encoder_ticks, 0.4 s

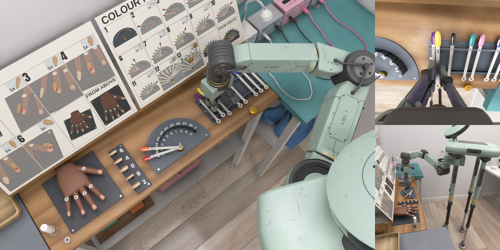R joints 45 103 -75 122 -71 95 -126, 592 125 62, 0 0 -100, 43 -90 0, 7. Torso joints 554. Base. Camera 109 338 1048, 40 -10 -91, -24 -97 1
2557,3221,1195,3440,1239,3132,620,7,554,0,0,2048

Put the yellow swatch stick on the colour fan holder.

2432,3247,1206,3429,1268,3131,571,0,554,0,0,2048
